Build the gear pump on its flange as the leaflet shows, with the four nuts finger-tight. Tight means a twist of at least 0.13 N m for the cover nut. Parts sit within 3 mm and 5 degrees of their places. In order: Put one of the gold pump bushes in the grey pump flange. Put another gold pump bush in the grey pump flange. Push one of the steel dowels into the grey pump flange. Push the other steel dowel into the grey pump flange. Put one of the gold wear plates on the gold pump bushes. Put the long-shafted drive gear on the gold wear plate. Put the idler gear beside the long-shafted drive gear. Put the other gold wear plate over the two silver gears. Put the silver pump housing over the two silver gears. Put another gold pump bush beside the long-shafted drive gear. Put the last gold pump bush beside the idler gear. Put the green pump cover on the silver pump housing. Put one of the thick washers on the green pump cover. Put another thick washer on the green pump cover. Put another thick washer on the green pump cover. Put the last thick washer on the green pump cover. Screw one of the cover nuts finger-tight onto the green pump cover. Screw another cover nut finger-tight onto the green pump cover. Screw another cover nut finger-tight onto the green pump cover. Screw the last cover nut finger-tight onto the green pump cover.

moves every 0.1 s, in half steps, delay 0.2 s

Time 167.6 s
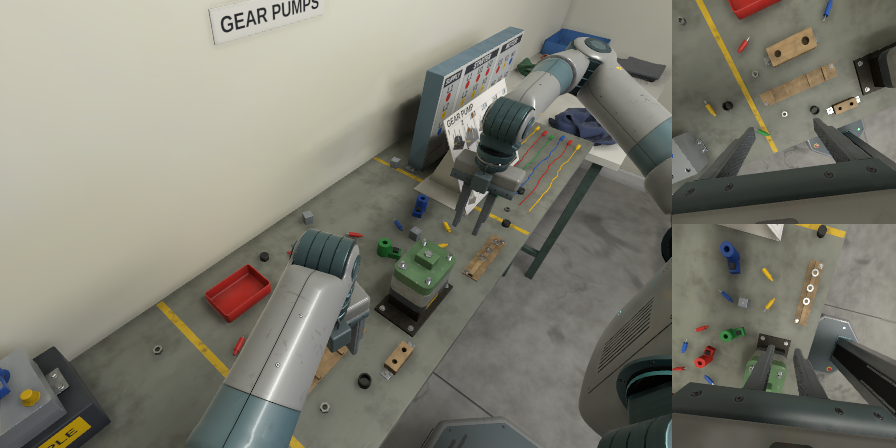C544 R587651408499600500580501440035e655581465 L501654326501600500584499554108e481588243

R592592545e614560504
R572604535
R554612525
R533602513
R516580506
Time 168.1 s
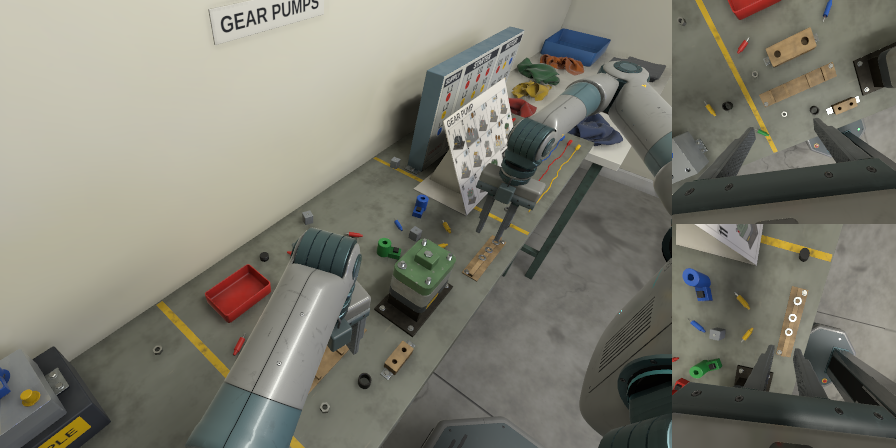C544 R608673419500600500580500440035e678595466 L501654326500600500584499554108e481588243

R507548501
hold
hold
hold
hold
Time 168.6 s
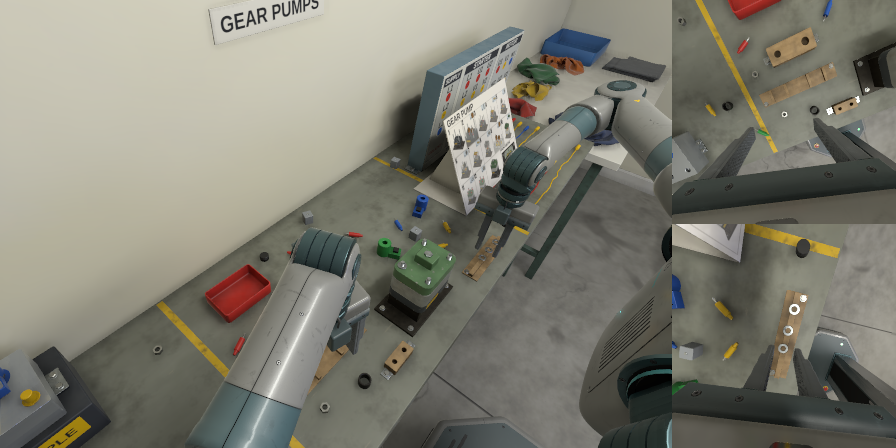C544 R610684420500600500580500440035e680601466 L501654326500600500584499554108e481588243

hold
hold
R499498498
hold
R499496498
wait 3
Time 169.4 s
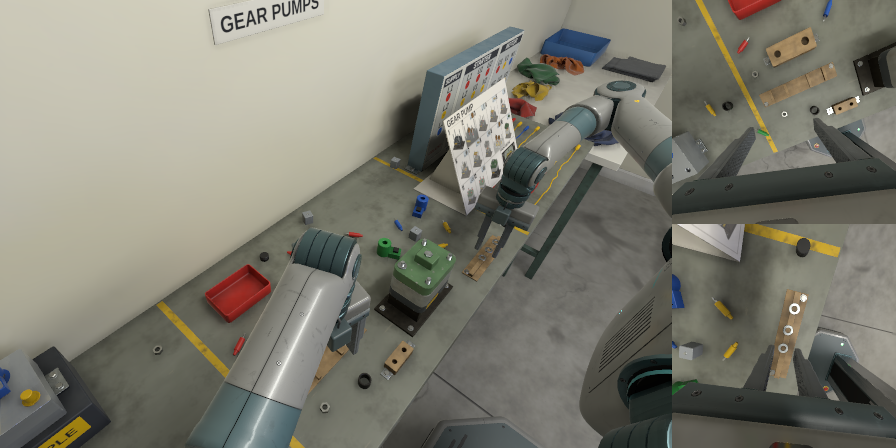C544 R610683420500600500580500440035e679601466 L501654326500600500584499554108e481588243

R501506497
R499516498
R500528500
R500534500e492510502
R502532499e494512501
